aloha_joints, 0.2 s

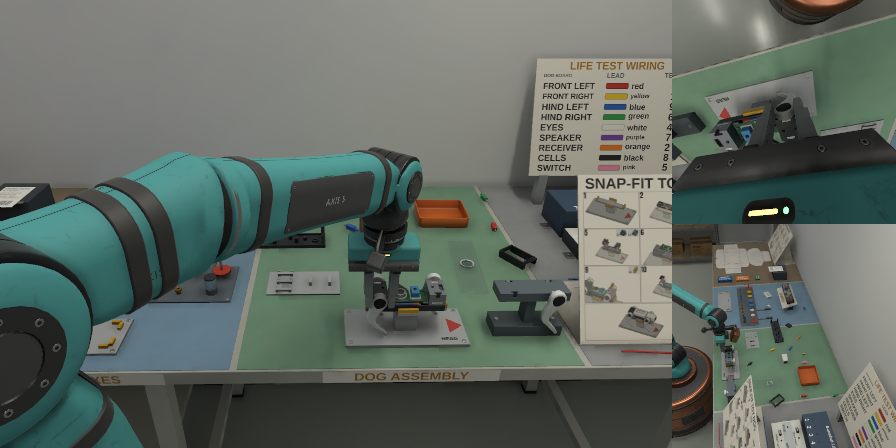R joints 18 -16 122 1 73 -35, 465 -127 95, 2 1 -100, -28 96 0, 27. Camera -208 -238 616, 84 24 -48, 27 -96 0
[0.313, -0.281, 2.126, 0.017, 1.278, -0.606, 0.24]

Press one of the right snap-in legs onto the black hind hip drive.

[0.310, -0.276, 2.133, 0.011, 1.272, -0.602, 0.15]
